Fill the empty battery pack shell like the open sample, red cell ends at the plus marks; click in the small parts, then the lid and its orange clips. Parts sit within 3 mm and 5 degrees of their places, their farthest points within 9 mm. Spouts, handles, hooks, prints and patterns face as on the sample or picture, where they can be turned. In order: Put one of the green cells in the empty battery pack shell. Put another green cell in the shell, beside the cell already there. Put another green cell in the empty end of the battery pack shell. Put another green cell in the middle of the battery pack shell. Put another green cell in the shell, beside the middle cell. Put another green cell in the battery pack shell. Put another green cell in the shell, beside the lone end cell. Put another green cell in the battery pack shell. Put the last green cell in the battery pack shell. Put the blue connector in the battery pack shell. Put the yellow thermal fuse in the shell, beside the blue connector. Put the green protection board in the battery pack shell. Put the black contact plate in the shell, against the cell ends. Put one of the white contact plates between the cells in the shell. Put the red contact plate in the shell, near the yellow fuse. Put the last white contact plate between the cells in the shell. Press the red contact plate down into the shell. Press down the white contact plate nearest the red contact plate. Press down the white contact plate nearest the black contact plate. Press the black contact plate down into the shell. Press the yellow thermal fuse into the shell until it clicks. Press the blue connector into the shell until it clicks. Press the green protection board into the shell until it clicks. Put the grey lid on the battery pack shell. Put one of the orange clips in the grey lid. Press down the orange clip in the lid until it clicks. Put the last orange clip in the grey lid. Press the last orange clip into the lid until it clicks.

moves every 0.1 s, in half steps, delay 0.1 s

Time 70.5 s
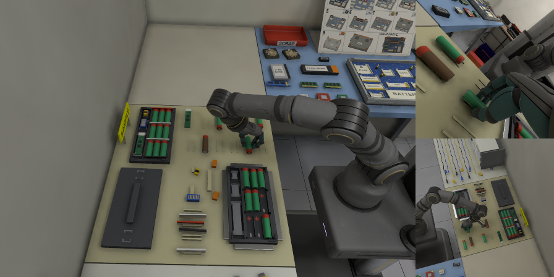C549 R542686404500600500600500499015t512524605i520551607m505552606e582618366

Rt501514496i499492498m500496498
R498496501m500496498
R500480500
R499460498498496501500t501511497i498492497m500495498
R501438483498478501500
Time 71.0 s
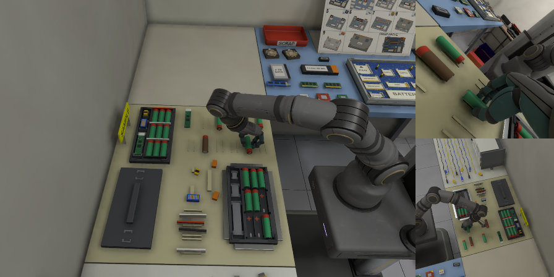C549 R542686404500600500600500499014t512525604i521551606m505552605e582618366

R501432466500454500500
R500448443500426500500
R501470426500404500500
R500490416500390500500
R500496411500384500500
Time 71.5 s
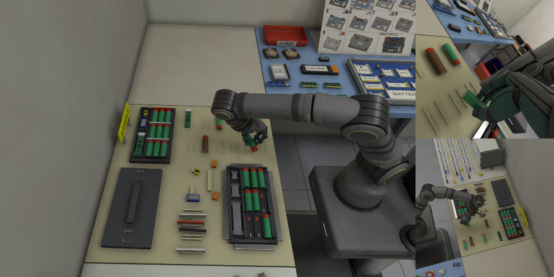C549 R542675394500600500591500541014t512525605i520550606m505552605e594609361

R500500411500384500500
R500500411500384500500
R500500411500384500500
R502498411500384500500
R502498411500384500500
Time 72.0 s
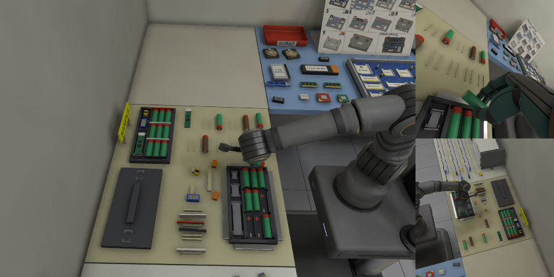C549 R542675378500600500540500592014t512525605i520550606m505552605e608603361

R500498411498384501500t503512497i499493498
R500500411498384501500
R501500413500384500500
R501500413500384500500
R500498411500384500500
